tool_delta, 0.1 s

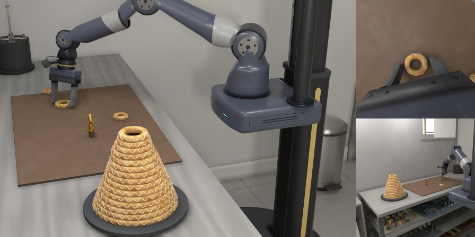R -419 701 1804, -12 97 -23, -89 0 46, 72. Base. Camera 725, 0 39 92, 100 0 0

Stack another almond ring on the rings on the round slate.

R500500500500500500461 B500500500
